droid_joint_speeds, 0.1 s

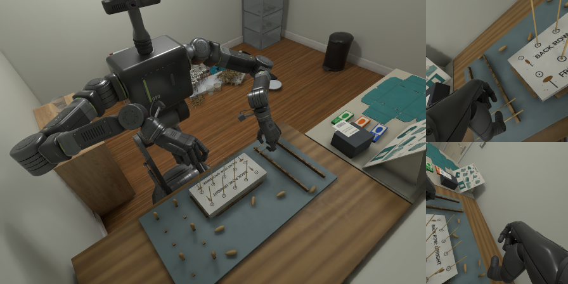R joints 99 53 -80 120 -115 59 -146, 489 -119 297, 33 5 -94, 74 61 29, 19, tips 16 23 106, 17 70 107, 6 44 74, -10 40 66, -21 39 59. L joints 40 56 -47 119 46 -81 50, 426 251 50, -17 -1 -98, -98 1 17, 11, tips 17 -28 106, 18 -66 108, 7 -43 74, -10 -40 66, -21 -39 60. Torso joints 302. Base. Camera 929 -308 878, -59 35 -72, 60 80 -10

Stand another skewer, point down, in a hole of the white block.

[0.00, 0.00, 0.00, 0.00, 0.00, 0.00, 0.00, 0.80, 0.000, 0.000, 0.000, 0.000, 0.000, 0.000, 0.000, 0.000, 0.000, 0.000, 0.000, 0.000, 0.000, 0.000, 0.000, -0.01, -0.02, -0.01, -0.05, -0.02, 0.03, -0.02, 0.88, 0.000, 0.000, 0.000, 0.000, 0.000, 0.000, 0.000, 0.000, 0.000, 0.000, 0.000, 0.000, 0.000, 0.000, 0.000, 0.000, 0.000, 0.000, 0.00]
